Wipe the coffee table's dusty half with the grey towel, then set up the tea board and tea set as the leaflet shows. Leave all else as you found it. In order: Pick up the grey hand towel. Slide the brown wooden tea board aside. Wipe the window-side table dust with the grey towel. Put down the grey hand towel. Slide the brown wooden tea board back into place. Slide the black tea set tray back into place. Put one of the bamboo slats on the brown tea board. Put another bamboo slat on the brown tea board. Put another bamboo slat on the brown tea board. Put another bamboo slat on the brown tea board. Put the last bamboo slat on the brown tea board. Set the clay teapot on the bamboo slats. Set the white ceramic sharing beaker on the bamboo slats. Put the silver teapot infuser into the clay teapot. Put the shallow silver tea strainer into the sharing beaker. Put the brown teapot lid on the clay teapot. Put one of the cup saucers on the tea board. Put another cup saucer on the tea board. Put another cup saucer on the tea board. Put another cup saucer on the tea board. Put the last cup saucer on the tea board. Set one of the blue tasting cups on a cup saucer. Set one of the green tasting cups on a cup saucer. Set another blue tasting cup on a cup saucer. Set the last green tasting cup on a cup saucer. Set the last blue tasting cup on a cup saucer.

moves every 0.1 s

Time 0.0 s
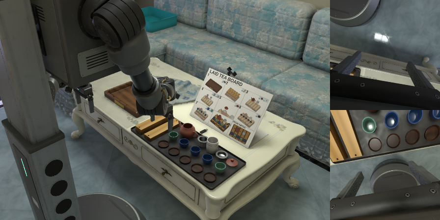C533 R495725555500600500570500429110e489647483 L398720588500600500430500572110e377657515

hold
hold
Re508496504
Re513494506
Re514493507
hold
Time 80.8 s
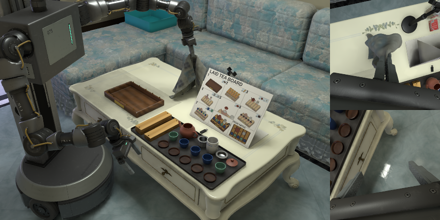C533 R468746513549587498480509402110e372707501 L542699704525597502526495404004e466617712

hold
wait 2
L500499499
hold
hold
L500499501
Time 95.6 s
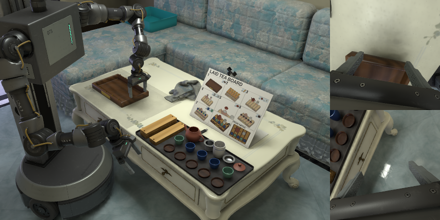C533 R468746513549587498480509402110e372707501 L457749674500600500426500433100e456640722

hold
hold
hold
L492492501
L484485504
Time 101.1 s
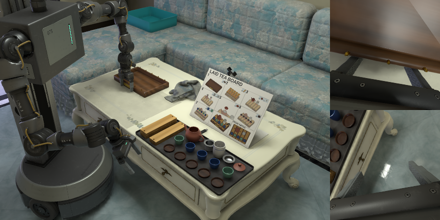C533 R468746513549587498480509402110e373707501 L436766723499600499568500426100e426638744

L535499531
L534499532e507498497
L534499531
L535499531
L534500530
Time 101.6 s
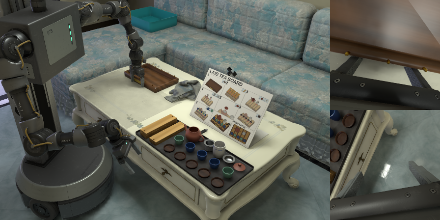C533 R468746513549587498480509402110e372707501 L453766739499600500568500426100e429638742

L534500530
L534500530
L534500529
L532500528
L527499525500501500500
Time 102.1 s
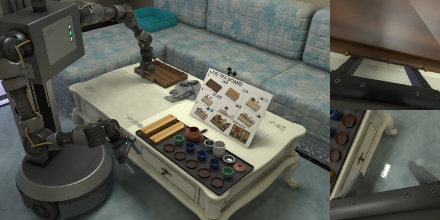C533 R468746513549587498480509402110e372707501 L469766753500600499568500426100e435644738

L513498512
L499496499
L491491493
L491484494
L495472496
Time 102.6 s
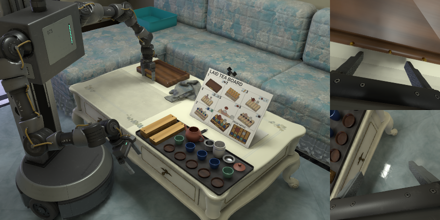C533 R468746513549587498480509402110e372707501 L468762753500600500567500426100e435642739

L498462498
L500462499
R500500500 L499471500
L500484500
hold
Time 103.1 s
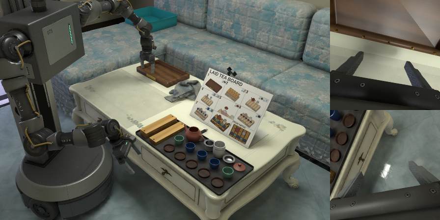C533 R468746513549587498480509402110e372707501 L468747753500600500567500426100e427631744

hold
hold
hold
L504492497
L511484492501500499497
L523480484502502497500
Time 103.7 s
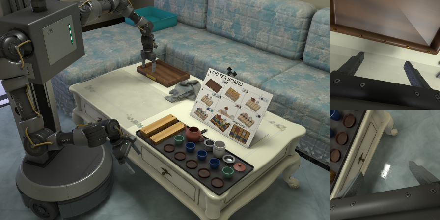C533 R468746513549587498480509402110e372707501 L471743751501600500567500426097e427630745

R499500499 L534483477503504495497
L542487473504507493500
L546491471505508491500
R501500501 L546493470505508491500
L546494470505508491495
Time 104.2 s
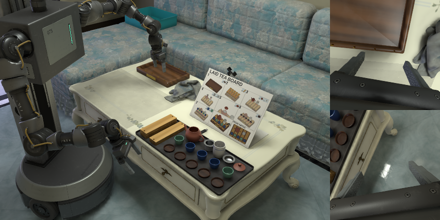C533 R468746513549587498480509402110e372707501 L493738737514599507557497418089e433632741

L546495470505508491500e524505485
L547496469504507491497
R499500499 L548495468504507491500
L546496469505507492500
L546495470505507492500
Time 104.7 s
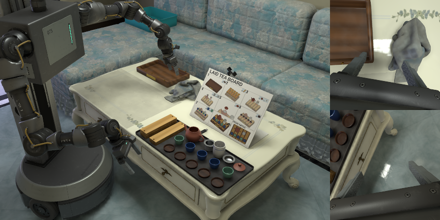C533 R468746513549587498480509402110e372706501 L516736722530595512546497411086e446635732

L546495470504507492495
L544495470504507492500
L540495472504507492500e522504477
L532496478504505494500
L524497485503503495500
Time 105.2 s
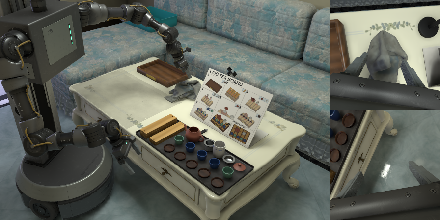C533 R468746513549587498480509402110e372707501 L536734708542590514535498406081e458638720

L512499493
R500499501 L504499498500501499500
hold
R500500500 L500499499
L500500499
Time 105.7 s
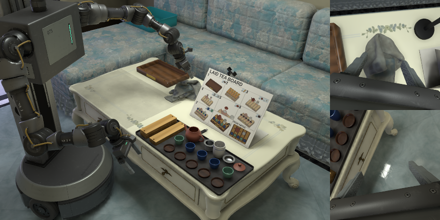C533 R468746513549587498480509402110e372707501 L538733707544589514534498406081e459639719

hold
L500506500
L499517500
L499530500
L500540500500500501500
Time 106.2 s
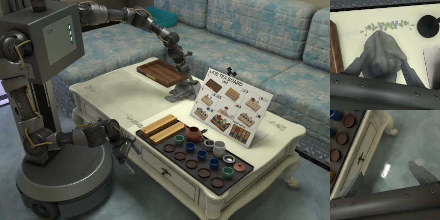C533 R468746513549587498480509402110e372707501 L538742707543589514534498406081e460642716

L500544501
L500544500
L499538500500500499500
L499529500500500498500
L500520500501500497497
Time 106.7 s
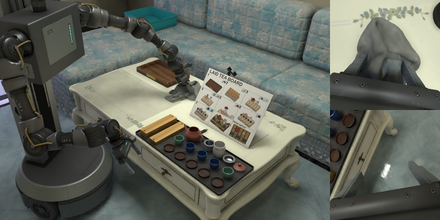C533 R468746513549587498480509402110e372707501 L538760707544589514534498406081e462656707

L500517500501500497496
L500514500500500498509
L500512498
L500511498498501500500
hold
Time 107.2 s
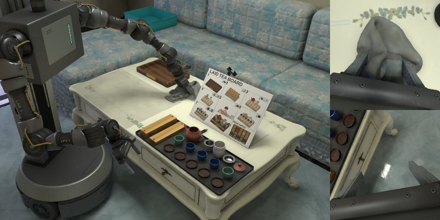C533 R468746513550587498480509402110e372706501 L538762708546587517535500406080e462659705

hold
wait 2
L499508498
L500505498497501501490
L500506499496501501490
L500506499497500501490
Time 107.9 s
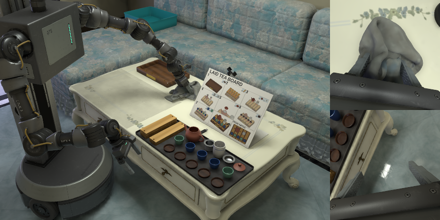C533 R468746513550587498480509402110e372707501 L539761708546587516534500406071e462658706

L499506498497500501490
L499506498498500500490
L499506498498501500490
L500506497497501500490
L500506497497500501490
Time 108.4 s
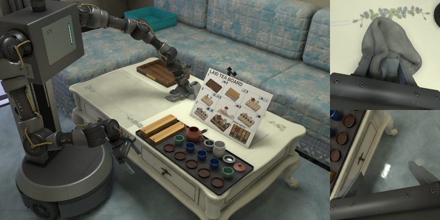C533 R468745513550587498480509402110e372707501 L539761708546587516534499406052e462658706

L499506498498500501490
L499506498498500501490
L499506498498501500490
L499506498498501500490
L499506498498500501490
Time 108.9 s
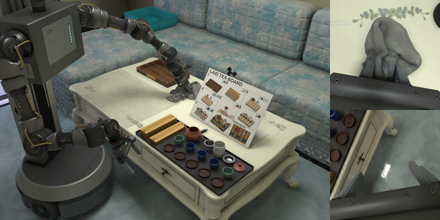C533 R468746513550587498480509402110e372707501 L538761708546587516534499406036e462658706

L499507498499500501490
L500507498499500501490
L500506498499501501490
L500504498498501501490
L499495498498501502490
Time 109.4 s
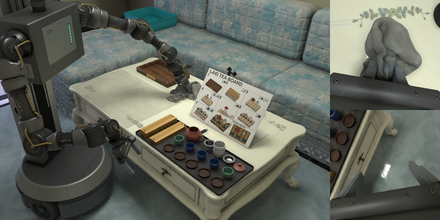C533 R468746513550587498480509402110e372707501 L538761707545588516534499406030e462658706

L499482498498500503490
L500464499498500503490
L500448500499500501490e498462524
R500499500 L499441502500500500490
L499440501500500499500
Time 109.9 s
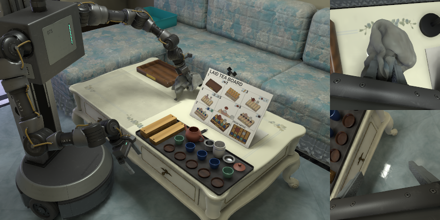C533 R468746513549587498480509402110e372707501 L538740707543589514535498406028e461644715

L500440501500500498500
L500439500501500498500
L496440497
L493444493500500501500
L488456491498501507500
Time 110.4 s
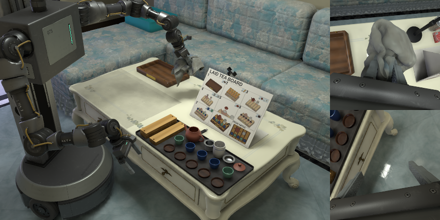C533 R468745513549587498480509402110e373707501 L536711706545588514535498406028e455630725

L486469489495501514500
L484480488494500518500
L485486488494500520500
Re500500499 L484490488494500520500e521485475
R499500499 L484492487494500520500e522483474
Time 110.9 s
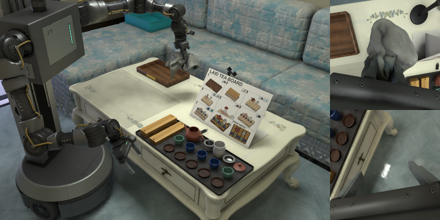C533 R468746513549587498480509402110e373707501 L529703700516599504535498406027e461623718

L479491483496500517500e516482478
L472490478497501514500e507483490
L462492472498501508500e495482505
L456495468499500504500e489484513
L452498464e488481513
